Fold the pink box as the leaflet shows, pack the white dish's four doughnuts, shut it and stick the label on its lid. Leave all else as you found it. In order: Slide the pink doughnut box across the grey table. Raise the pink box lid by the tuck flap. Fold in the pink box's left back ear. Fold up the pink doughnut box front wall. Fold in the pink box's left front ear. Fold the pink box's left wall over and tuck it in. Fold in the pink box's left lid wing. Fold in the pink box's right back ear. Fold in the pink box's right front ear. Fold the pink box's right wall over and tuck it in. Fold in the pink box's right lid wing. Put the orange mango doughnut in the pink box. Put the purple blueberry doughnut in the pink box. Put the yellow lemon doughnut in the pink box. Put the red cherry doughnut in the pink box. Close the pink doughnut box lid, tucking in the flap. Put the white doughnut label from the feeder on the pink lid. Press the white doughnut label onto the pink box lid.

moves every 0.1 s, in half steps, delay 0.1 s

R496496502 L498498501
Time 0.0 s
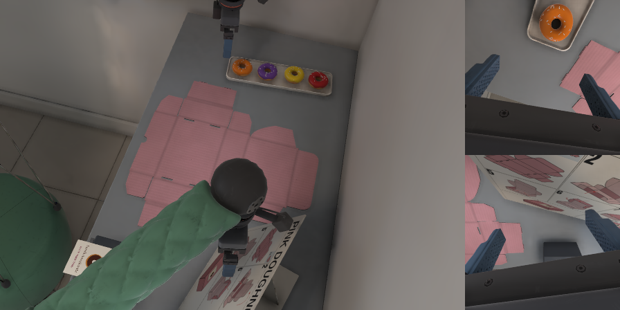C556 R515723348500600500498500400110e412689277 L515747511500600500498500400110e411739566

B499497499
B495488498
B490476496
B485465494
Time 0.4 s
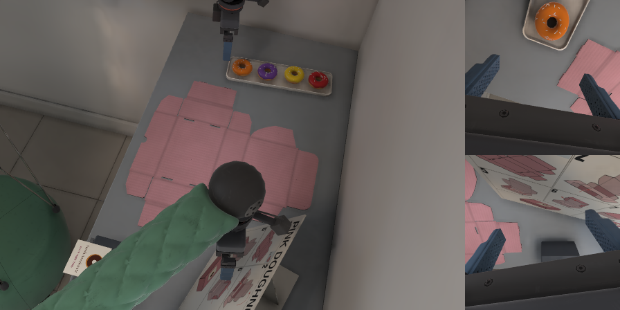C556 R514723345500600499498499400110e410689275 L514748507500600500498500400110e411739563

B482457492
B479451491
R501498502 L499498503 B477446490
B478447491
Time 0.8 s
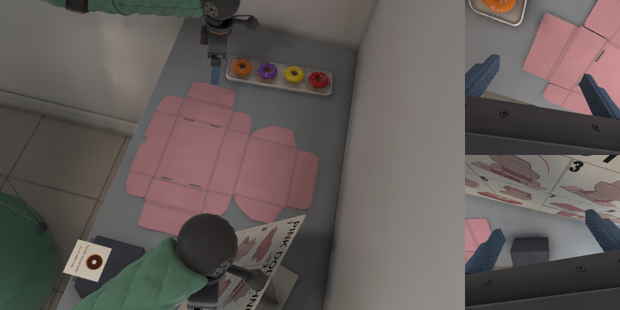C556 R502723319500600500495500400110e398689255 L507747482500600500495500400110e406739544

B479450491
B481454491
B485464493
B489474494
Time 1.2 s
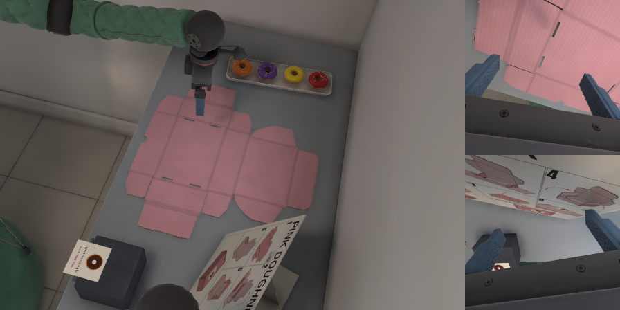C556 R490723294500600500493500400110e385689232 L499747457500600501493501400110e399739521

B494485497
hold
hold
hold
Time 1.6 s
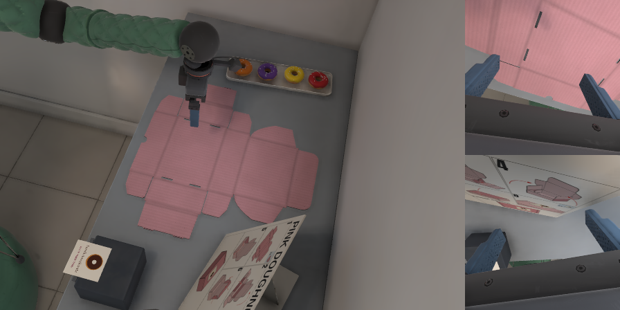C556 R487723289500600500492500400110e380689225 L497747451500600500492500400110e396739512

hold
hold
hold
hold
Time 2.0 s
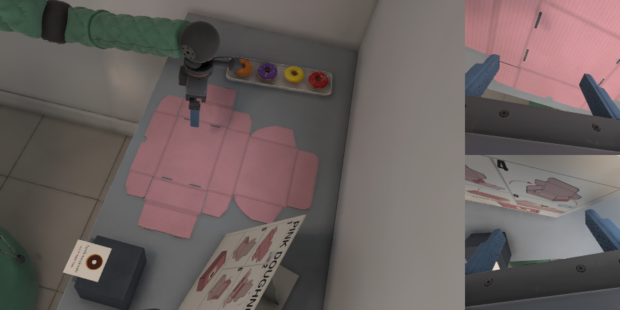C556 R487723288500600500492500400110e379689224 L497747451500600500492500400110e397739512

hold
hold
hold
R489496509 L508490518492502501484e510480513
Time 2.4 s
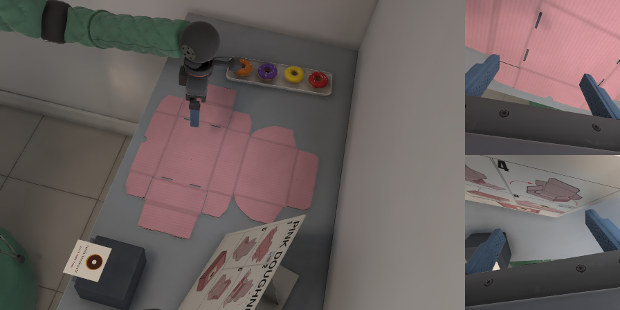C556 R487723288500600500492500400110e380689224 L497747451500600500492500400110e397739512

R481494517 L521484534484506503460e512460538
R473492527 L534478553477508503460e515436561
R467492534 L540474563471510504460e517420569
R460490539 L544470571469510505500e515416565
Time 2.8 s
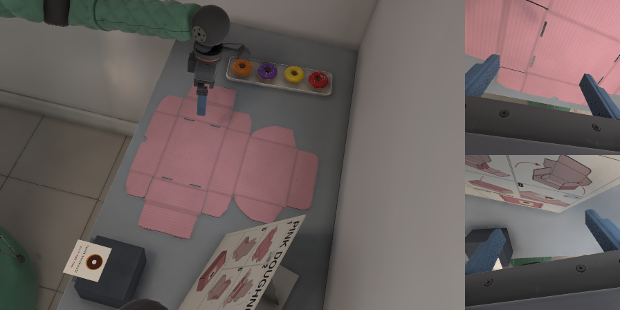C556 R483723292500600500492500400110e379690224 L502744459497599488488488401110e398732521

R457490541 L544470571467510505500e517438539
R461492536 L542470567469508505500
R464494533 L543470564469508505460
R472494525 L535474555475508502460
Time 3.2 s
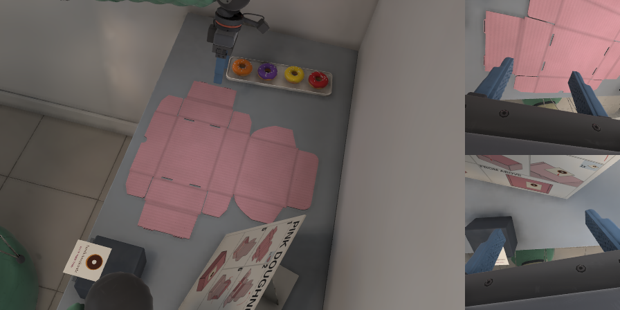C556 R474721301500600500492500400110e377691223 L513738475491593464481462409057e400718531

R479494518 L525480542481506502460
R487496510 L511486521491504500463
hold
L497496499500500500500
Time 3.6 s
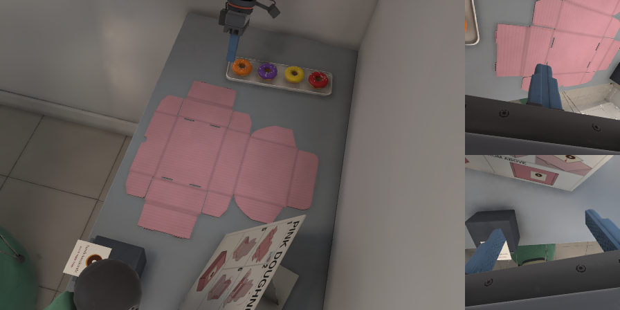C556 R472721304500600500492500400110e377691223 L516735481489589456478454414000e401716531

hold
hold
hold
R497496499 L497496497
R495494498 L497494497
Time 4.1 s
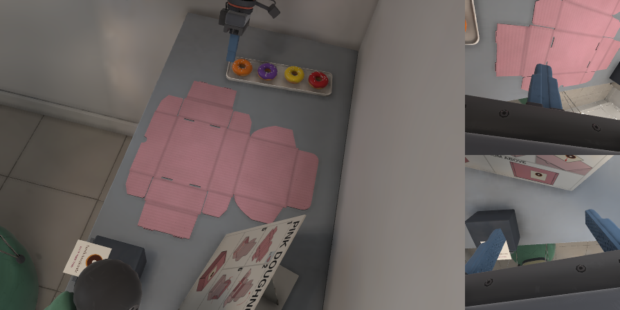C556 R472721304500600500492500400110e377691223 L516735481489589456479454414000e401716531

L497494497
hold
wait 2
R498498501
R500498504502500499500
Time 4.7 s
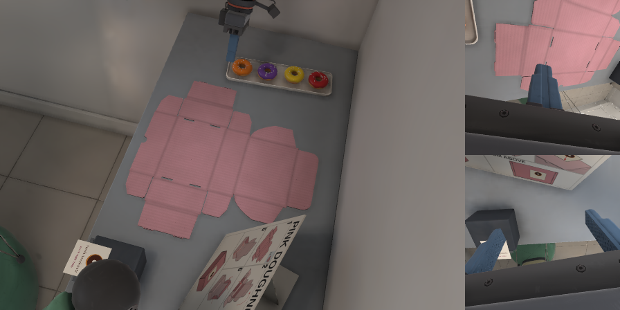C556 R471720304500600500492500400110e377691223 L516735480489589456479454414000e401716531

R498498512504502500500
R498500520507504501500e516504513
R498502531510504502500e520504515
R498500540512506503500e523504518
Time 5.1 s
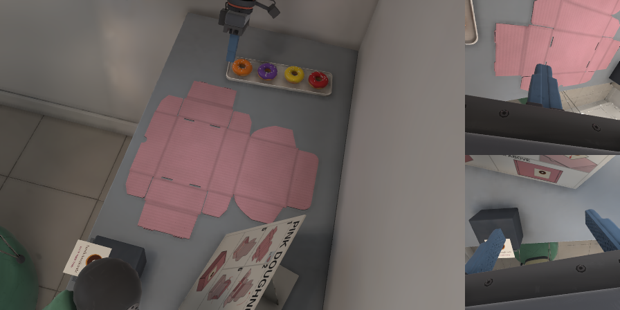C556 R471721306499600503491503400110e378691223 L516735480489589456479454414000e401716531

R497498549515506504500e526502519
R497498558518508505500e529502522
R497498569521510508500e529502522
R495496574524512509500e533502527
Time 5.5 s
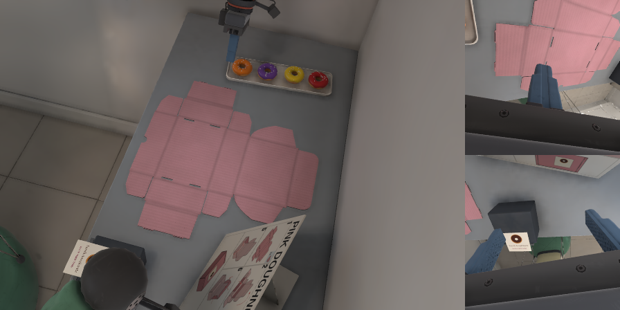C556 R471721317496599513486513402110e381691226 L516735480489589456479454414000e401716531

R494494583525514513500e533502527
R491492591527516517500e537502530
R489484596529520518500e538500532
R487480601531522521500e538500533
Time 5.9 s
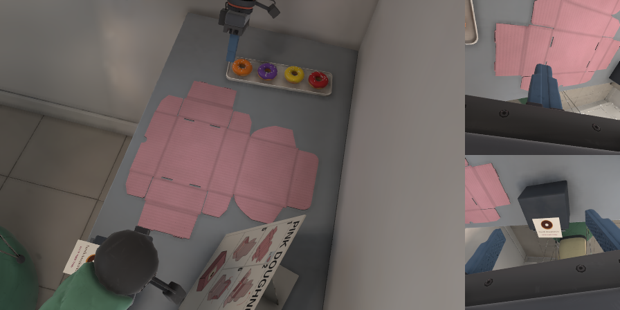C556 R470721337488593534472530409110e388690231 L516735480489589456479454414000e401716531

R488474608531522526500e542498536
R487470610531524530500e546496541
R486464613531526537500e543496540
R486458613530528539500e544494542
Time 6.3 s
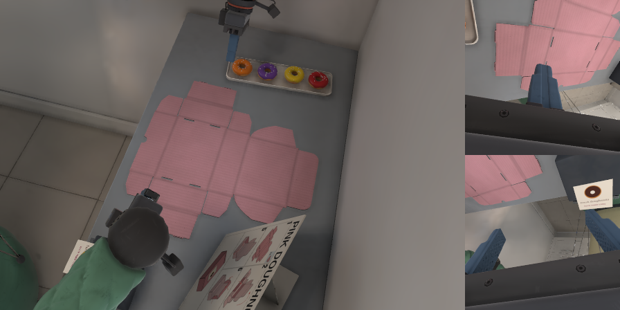C556 R468716357479582553453539421110e394688236 L516735480489589456479454414000e401716531

R486452615530530544500e545492544
R489446611528532549500e543494545
R492440612526532556500e546494550
R497440608524532560500e546490552
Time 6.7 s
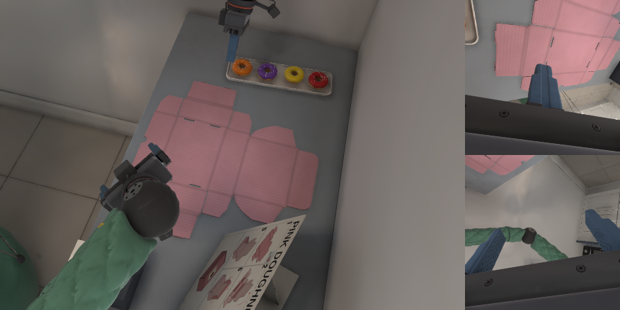C556 R466707382470560574425533443110e402685243 L516735480489589456479454414000e401716531

R503438608521534565500e547484554
R510438604519534570500e545486554
R517440599517534573500e544486557
R524444596514534579500e542486558
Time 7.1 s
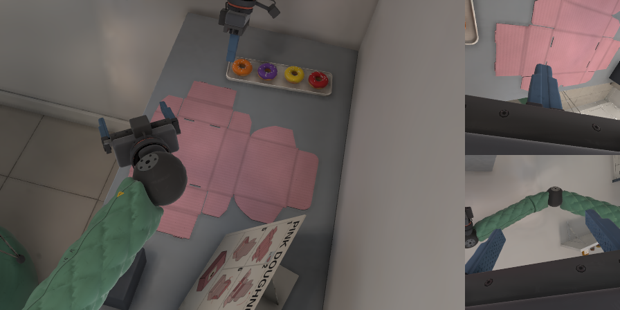C556 R467695405468533589406498466110e411681253 L516735480489589456479454414000e401716531

R532450593511534580500e544480562
R538460588508534584500e542480562
R545468585505534587500e541480565
R549480579503534588500e539478566
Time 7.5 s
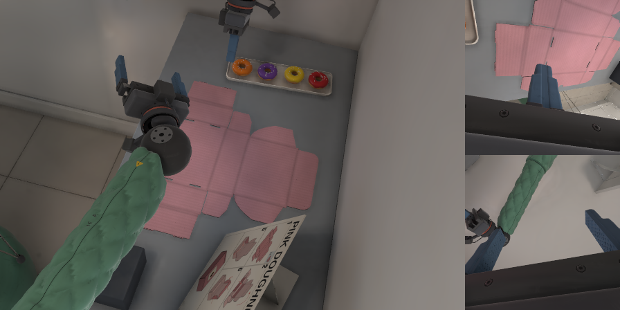C556 R475684428481507598422438490110e421673267 L516735480489589456479454414000e401716531

R552492575501534589500e537476567
R557506571500536591500e537472571
R557520567498536592500e535470572
R556534559497538593500e533470571
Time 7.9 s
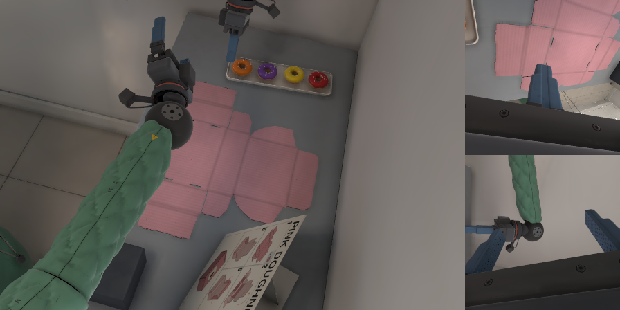C556 R485684443500501600468405501110e427668276 L516735480489589456479454414000e401716531

R555546551494540592500e528470571
R549556542493542590500e526468570
R543564534494544587500
R534578522493544584500
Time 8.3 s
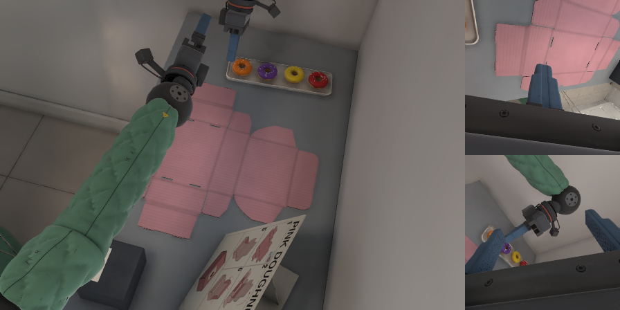C556 R498695455526516595543410504110e433659291 L516735480489589456479454414000e401716531

R531578515490546583500e522452576 Le514498487
R522580506488548579500e520452572
R510584498489550575500e517452573 Le515500489
R504580489486552569500e514444577
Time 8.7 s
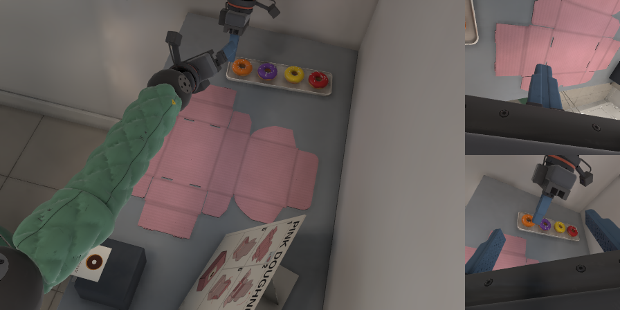C556 R504711459538540584583445489110e436654300 L516735480489589456479454414000e401716531

R500574480485554565500e511444576 Le513504484
R495564474485554561500e509448572
R495550469487554556500e508450573
R493548464488556553500e505464567
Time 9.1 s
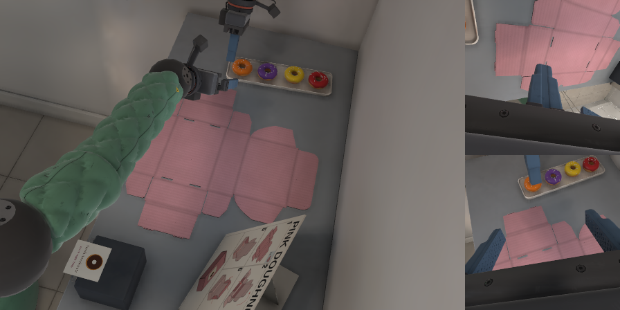C556 R506727455541566563589486457110e437643311 L517735480489589456479454414000e401716531

R493536464488558549500e503472562
R491526465489556544500e502482556
R487522464487552540500e501488554
R485514465487550536500e501488552
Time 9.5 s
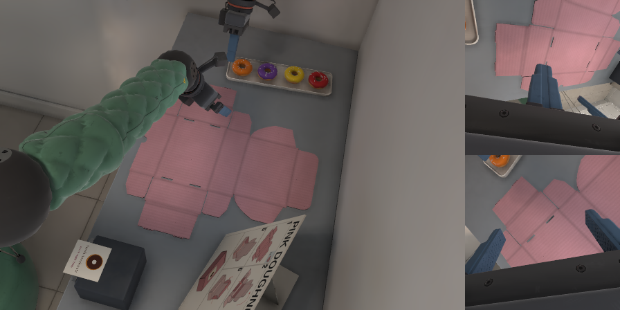C556 R505736448534585540564510424110e437633322 L516735480489589456479454414000e401716531

R480508469488548533500e500494546
R480504469489546529500e501500543
R480500474488544527500e499500544
R479498476489540524500e500502539
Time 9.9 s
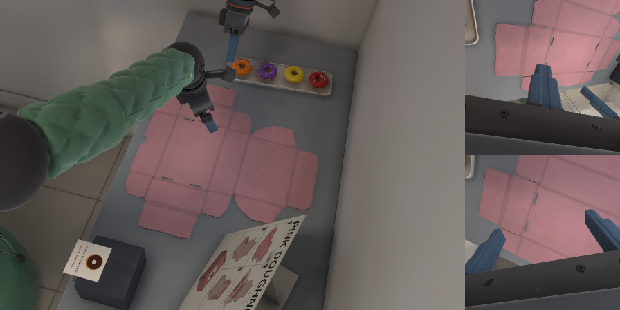C556 R502739441523595522530514406110e436626329 L516735480489589456479454414000e401716531

R479494481489536520500e499502538
R479492481490534517500e501504537
R479492483492530517500e501508532
R483488486491526515500e500510530
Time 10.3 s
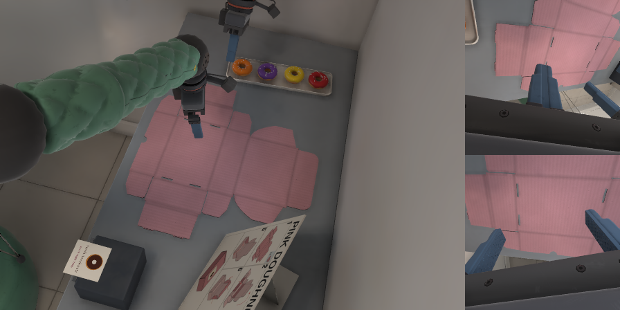C556 R498739437512599509500509400110e435621335 L516735480489589456479454414000e401716531

R484490489492522512500e502516530
R487492490493518509500e502516525
R488492492494514507500e503518523
R489492494496512506500e502518521
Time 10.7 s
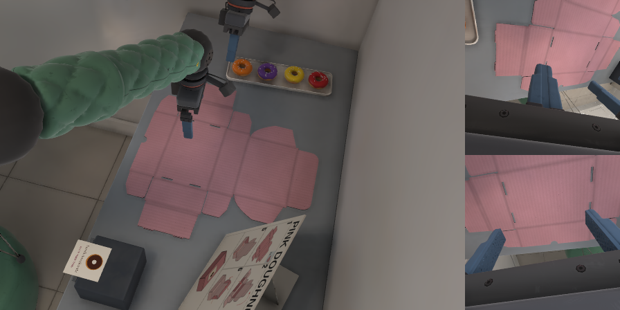C556 R495737435503600502482503402110e434618339 L516735480489589456479454414000e401716531

R493494494497508503500
R497494497
hold
hold
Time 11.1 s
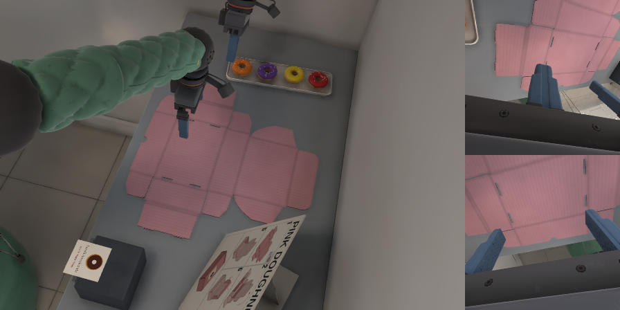C556 R494737434500600500476500403110e434617340 L516735480489589456479454414000e401716531

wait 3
R497496497
hold
R498496496
hold
hold
R503518497e512554503 L500502496498500501500
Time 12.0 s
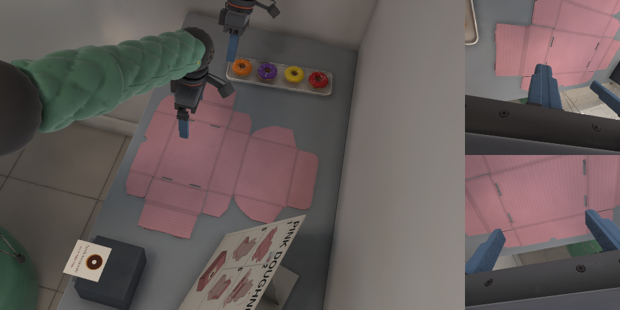C556 R494737434500600500476500403110e434617340 L516735480489589456479454414000e401716531

R513540494500500500495e520586500 L505506491496500502500
R520564491e520602507 L510512489494500501500
R526580489501500502492e519622503 L512514486492500501500
R528588488 L513518486490498502500
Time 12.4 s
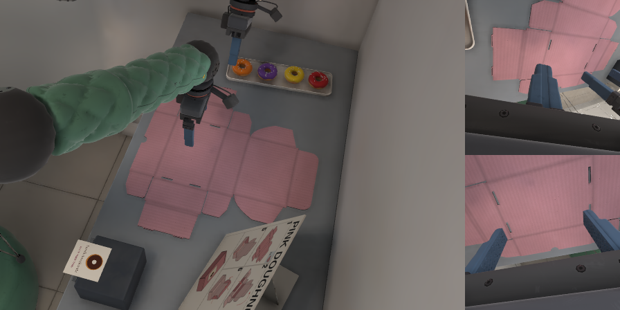C556 R497747433500600499476499403102e436628339 L518738479488587452479451415000e403717529

R528586488502502499500 L514520483490498502500
R523572492 L516524482488498503500
R517560493 L518524481488498503500
R508544494 L518524481488498503500
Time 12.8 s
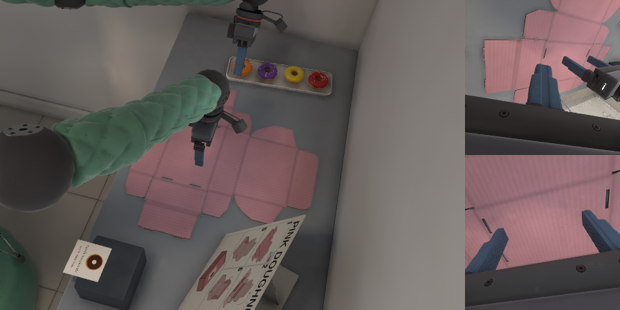C556 R504767431499600500476500403102e439649340 L523744475487582444482443420000e405720523

R501530497499500498497 L519524479487500501500
R499522498e497558512 L519526479487500501500
R497520499e497564508 L519526479488498503500
R498512496e497546512 L520524481488498503500
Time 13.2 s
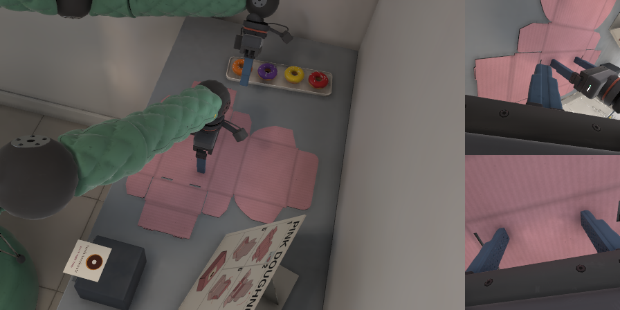C556 R504772431500600500476500403099e439656339 L527750471485576437483435426000e409722517

R495510498 L522524480488498503500
R477510503 L519526479488498503500
R457510507500498500500 L517528479488498503500
R438510514 L516526478487500501500
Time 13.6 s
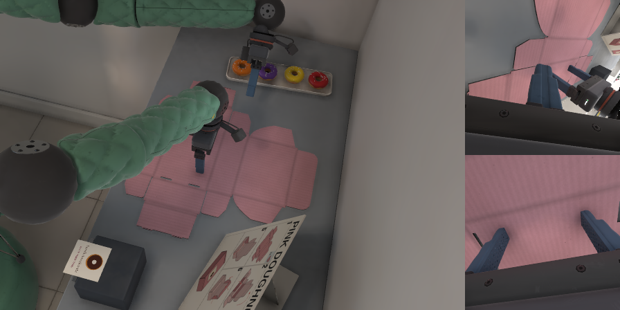C556 R503772432500600500476500403099e439656339 L532756467485570431486429431000e412722511

R433510516501498502500e499508507 L516524476489500500500
R429510518e498504512 L515522474490500502500e539480448
R428510516501498502500e500508509 L514522477490498502500
R428508516e500506511 L514518477490498502500
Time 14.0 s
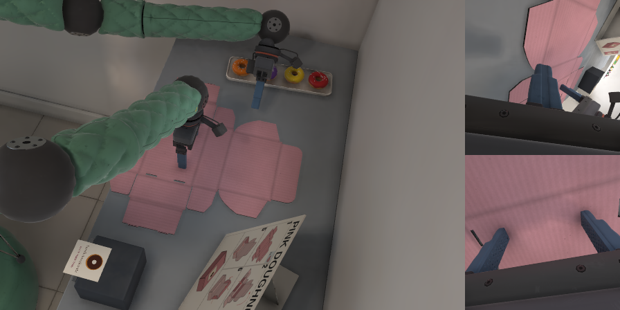C556 R490772435500600500477500403099e439652338 L536762463483564425487423438000e416723504

R430508515 L510524478490500502500
R430508515500498500500 L510514478492500501500
R434510513 L505514482494500501500
R436508514501498502500e499512513 L503510486496500500500
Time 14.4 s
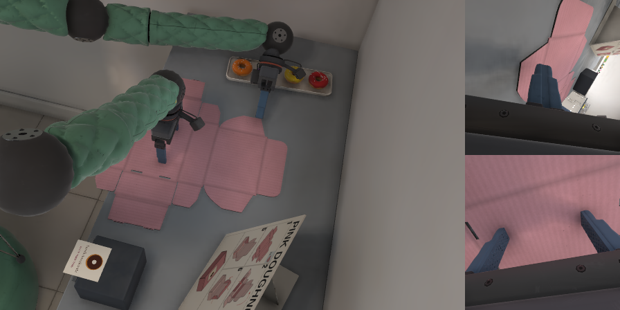C556 R476772438501600500478500402099e439647338 L539767458483558420488418444000e421721496

R442508512e500514515 L502506488496500500500
R464508507e500518509 L499500494
R481508502
hold
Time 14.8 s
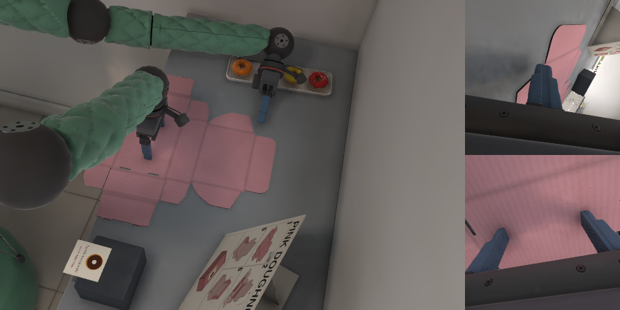C556 R470772440500600500479500402099e438645339 L540769457482556419488417445000e423719493

hold
hold
hold
R484508503
R474508505 L496494500
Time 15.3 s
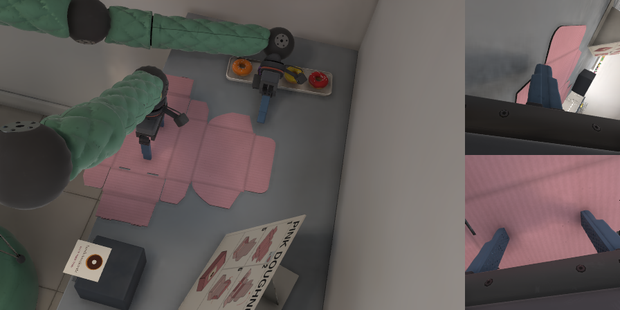C556 R469772440500600500479500402099e438645339 L540769457483556419488417445000e422719494

R470508506 L496494500500498500500
R468506507 L496496502
R467490505500498496500
R460476502498498490500 L494496501
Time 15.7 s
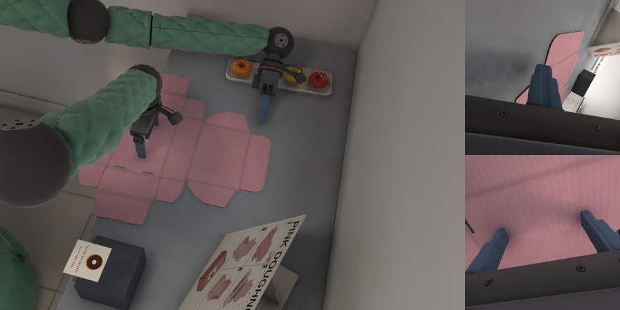C556 R465772441500600500479500402099e438644340 L540769457483556419489417445000e422720494

R439474500495498478500e497474512 L494494501500498500500
R415482500493500468500e498494516
R407490501493498464500e500516520
R414494502494498466500e502538519 L496496500
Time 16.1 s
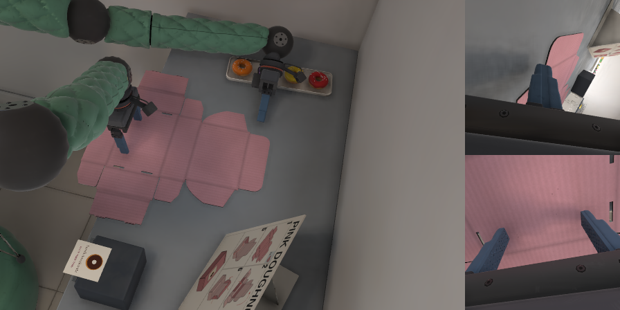C556 R450768442519598496480500402099e438638343 L539768458484556419489417445000e422720495

R440506502496500476500e503546516
R465516500497500484500e503556507 L497498497500498500500
R486524497498500490500e504566494 L493498483
R492526497498500494500e503560497 L488498466e510504478
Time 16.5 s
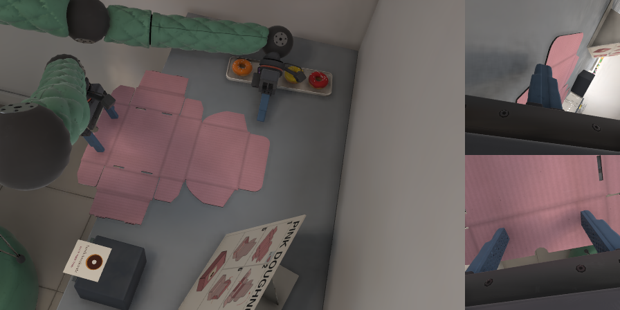C556 R439770442534594494481501402099e438644345 L540768458484556419490417445000e422720494

R497516499 L488496453
L487498449497500499500
L488494453
R497494499 L487498460498500501500
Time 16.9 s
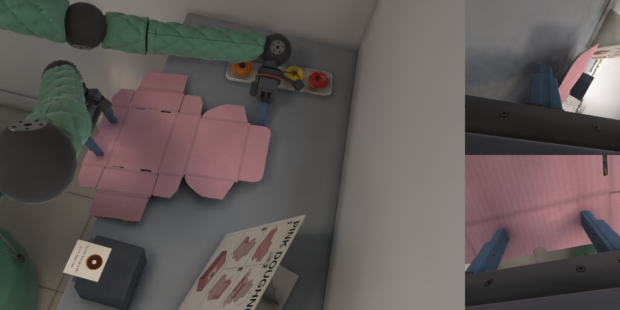C556 R439774442536593493481500402099e438650344 L538769450484555418490417446000e419725493

R499480498500500496500 L493496475
R504466494498500490500
R520468485497500484500
R538478473496500476500
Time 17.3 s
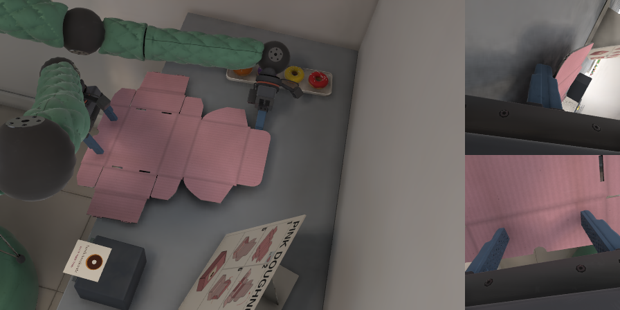C556 R439770442539592492481500402099e438648345 L537769444484555418490416446000e418727492

R557484460495500467500e502512484
R566486452492500462500e503520477
R568488451493500464500e502522484
R563488455491500465500e503536472
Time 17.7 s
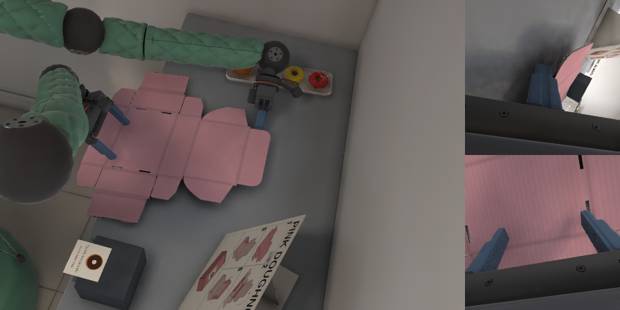C556 R451767434558581489481501402099e438647341 L537769444484555418490416446000e418727492

R545502468494500472500e501550478 L496494500
R524518481497500482500e500562485
R513526490497500488500e499568487 Le520482481
R503530497499500492500e498562494
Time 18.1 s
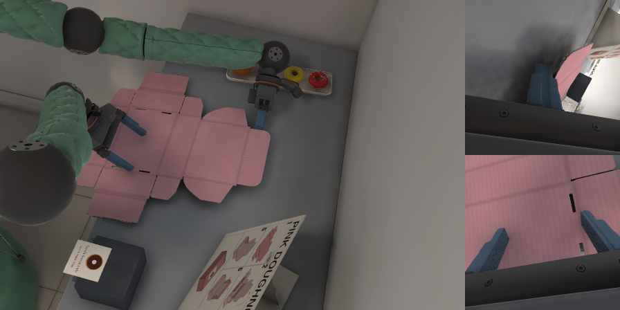C556 R461768428573567486481500402099e439654337 L537769444484555418490416446000e418727492

R499520498
hold
hold
hold
